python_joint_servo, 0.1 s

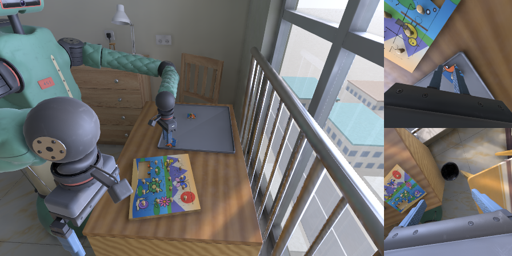R joints 107 63 -95 80 -84 101 -162, 827 -594 325, 0 0 -100, 0 -100 0, 110. L joints 75 29 -80 105 -103 95 124, 729 -2 61, 0 -1 -100, -77 64 -1, 25. Torso joints 560. Base. Camera 1053 -779 702, -21 80 -56, 96 26 2
right.servo_j([1.870, 1.095, -1.655, 1.404, -1.471, 1.765, -2.829])
right.gripper.move(0.110)
left.servo_j([1.302, 0.503, -1.396, 1.824, -1.800, 1.655, 2.167])
left.gripper.move(0.025)
torso.move(0.560)
base.move(0.000, 0.000, 0.000)

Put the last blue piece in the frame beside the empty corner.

right.servo_j([1.869, 1.095, -1.655, 1.402, -1.471, 1.765, -2.831])
left.servo_j([1.291, 0.557, -1.395, 1.843, -1.802, 1.647, 2.133])
